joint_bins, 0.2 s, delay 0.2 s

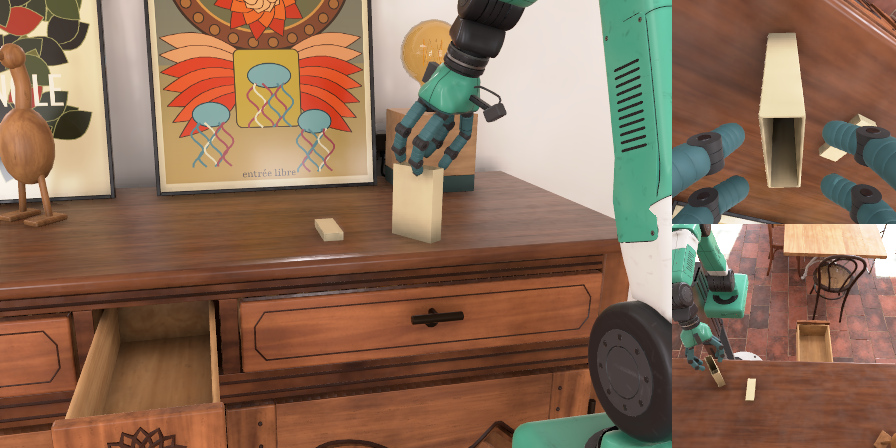R joints 89 11 96 16 52 -129, 122 -501 1309, 22 -36 -91, 85 53 0, 46, tips 18 -31 147, 18 31 146, -18 31 146, -18 -31 146. Torso joints 925. Camera 450 426 1480, -19 -94 -27, -98 20 0

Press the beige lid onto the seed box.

109 128 124 110 123 176 88 128 127 128 128 130 128 128 130 128 128 126 128 128
